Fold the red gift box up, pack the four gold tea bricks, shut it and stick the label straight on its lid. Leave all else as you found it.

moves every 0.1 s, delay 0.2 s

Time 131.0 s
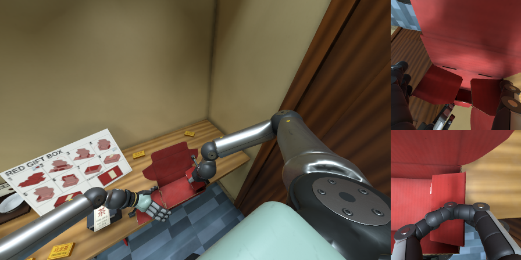C541 R503671348485591539583490555031t500477641i523478597m500526647r477524645e579573342 L456684321563574524451513586126t500587638i523415640m500415640r477415640e383594242

Rt500501503r500501501
R500499499t500498499r500498501
Rt500495494
R500500500t500492494r500498500
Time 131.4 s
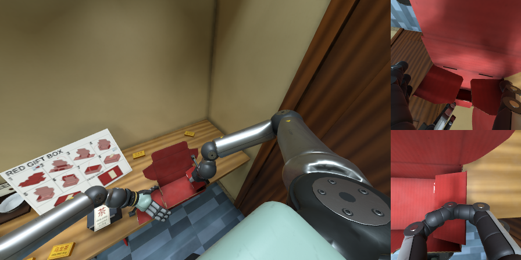C541 R503671348485591539583490555028t500481646i523478597m500526647r477530645e579573342 L457684321563574524451513586126t500586638i523415640m500415640r477415640e383594242

Rt500492494
Rt500492493r500499500
Rt500500499
Rt500503503
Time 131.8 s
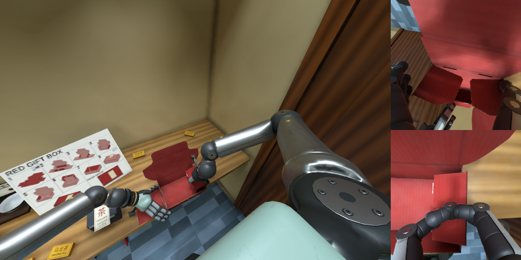C541 R503671348485591539583490555033t500475640i523478597m500526647r477527646e579573342 L457684321563574524451513586126t500586638i523415640m500415640r477415640e383594242

Rt500505504m500499499
Rt500509506 L502498500
R500500498t500510505m500498499r500498499 L505497503501501500500
R500500498t500510504m500497500r500497499 L507497504
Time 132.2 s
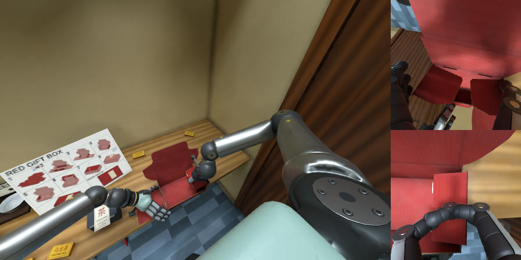C541 R502671348485591539583490555034t500475641i523478597m500527646r477527646e579572342 L457684321563574524451513586126t500586638i523415640m500415640r477415640e383594242

Rt500510501r500496499 L508498502t500500501
Rt500507498m500495501r500494499 L507498500
Rt500500496
Rt500492494r500495499
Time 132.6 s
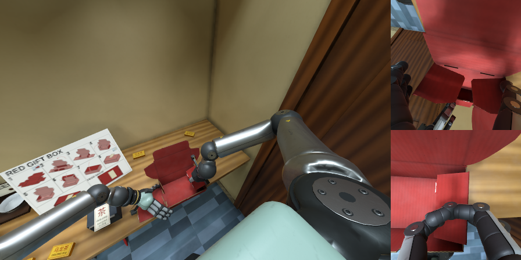C541 R503671348485591539583490555026t500483645i523478597m500526646r477527646e579572342 L459683322563574524451513586126t500587638i523415640m500415640r477415640e384594243

Rt500492494m500499500 L501499499t500497502
Lt500496502
hold
Lt500496502
